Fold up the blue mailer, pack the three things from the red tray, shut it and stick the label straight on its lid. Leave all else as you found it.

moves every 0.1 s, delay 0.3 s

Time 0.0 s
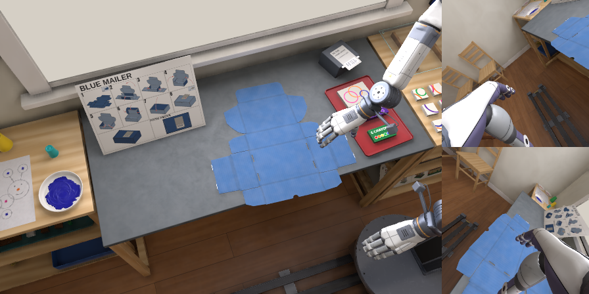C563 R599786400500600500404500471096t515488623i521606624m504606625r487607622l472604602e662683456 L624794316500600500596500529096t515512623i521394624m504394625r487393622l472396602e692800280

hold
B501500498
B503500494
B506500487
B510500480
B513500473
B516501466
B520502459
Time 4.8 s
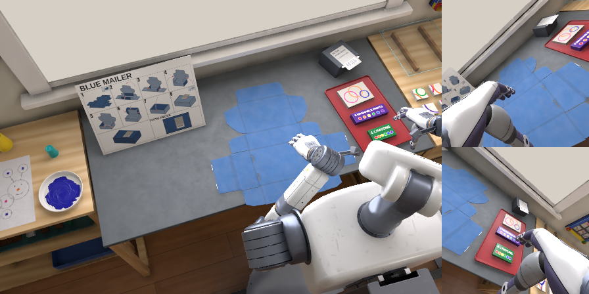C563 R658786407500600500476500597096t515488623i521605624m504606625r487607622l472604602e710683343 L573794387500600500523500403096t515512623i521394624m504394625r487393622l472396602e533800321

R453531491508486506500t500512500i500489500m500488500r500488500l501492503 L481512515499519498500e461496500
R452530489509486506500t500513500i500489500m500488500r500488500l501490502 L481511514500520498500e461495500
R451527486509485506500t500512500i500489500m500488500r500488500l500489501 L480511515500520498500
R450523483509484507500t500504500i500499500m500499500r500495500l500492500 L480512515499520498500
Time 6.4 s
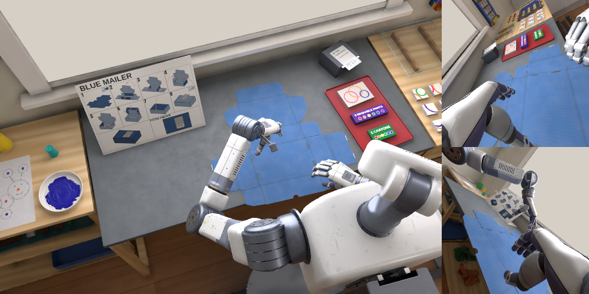C563 R589821375454584529429446545042t515519624i521575625m504575625r488576622l473578609e704769330 L543812411505600493426499432096t515512623i521394624m504394625r487393622l472396602e488788329

L481512517499520499500
L481513516499520499500
R500500500 L481512515500520498500
L482511514500519498500
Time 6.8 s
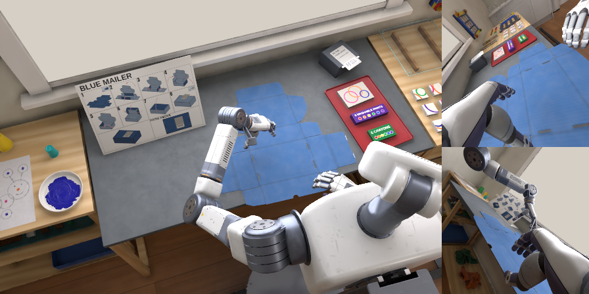C563 R591826370451582530431443543042t515518624i521575625m504575625r488576622l473578609e699774309 L535816417505599491411500455096t515512623i521394624m504394625r487393622l472396602e486783336

L485509512500516499500
L489507510500512499500
L494504506500507500500
hold
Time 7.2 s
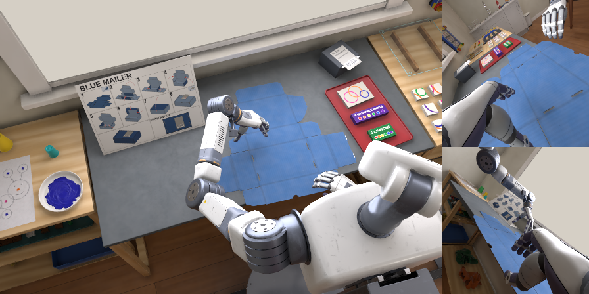C563 R591826370451582530431443543042t515518624i521575625m504575625r488576622l473578609e700774309 L528821423505599489402502481096t515512623i521394624m504394625r487393622l472396602e488777346

hold
hold
R500509501 L499511500
R500518502 L500522500
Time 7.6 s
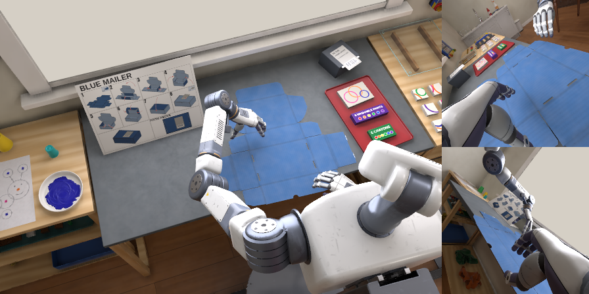C563 R591826370451582530431443544042t515518624i521575625m504575625r488576622l473578609e700774309 L526823425504599488401503489096t515512623i521394624m504394625r487393622l472396602e491773351

R500522502500499500500 L500527499
R500520502 L501523499
R500513501 L500518499
L500513500
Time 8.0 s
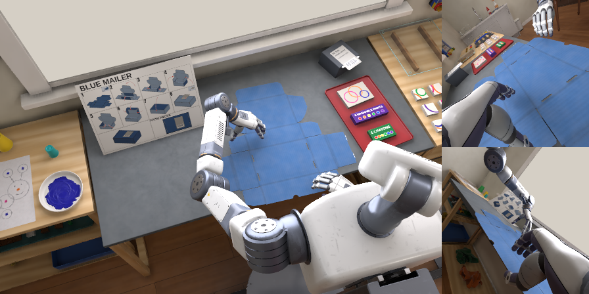C563 R591831370451582530431443543042t515518624i521575625m504575625r488576622l473578609e697776307 L526828425504599488401502489096t515512623i521394624m504394625r487393622l472396602e492774351

L500507500
hold
hold
Lm499500501
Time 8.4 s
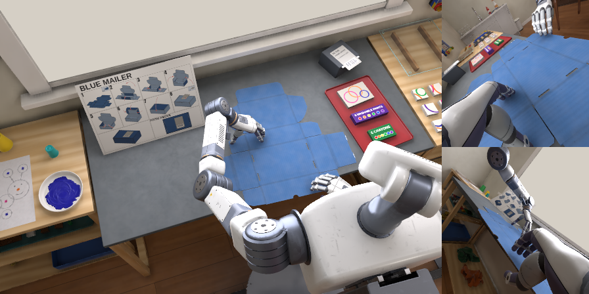C563 R591835370451582530430442543042t515518624i521575625m504575625r488576622l473578609e694779304 L526834425505599489401503489096t515512623i521394624m505393625r487393622l472396602e494775352

hold
Lm498500501
hold
R500500502 Lm498499501
R500500503 Lt499499500
Lm498499501
hold
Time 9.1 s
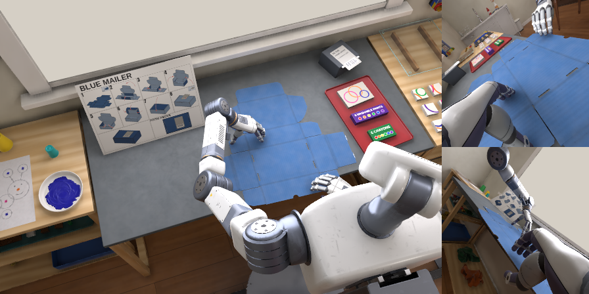C563 R591835370451582530430443543042t515518624i521575625m504575625r488576622l473578609e694779304 L526834425505599489401504489096t515513623i521394624m505394625r487393622l472396602e494775352

hold
hold
Lm498499501
hold
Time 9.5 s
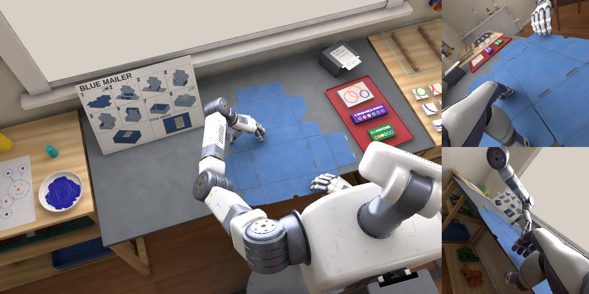C563 R591835371451582530430443543042t515518624i521575625m504575625r488576622l473578609e694779305 L526834424505599489401504489096t515513623i521394624m504394625r487393622l472396602e494775352

Lm497499501
hold
Lt500498501
Lt500498500
hold
R499501504
R498501510 Lt500498500
R497500515 Lt500497501
R497500515 Lt500496501m498499500
R498498512 Lt500495501
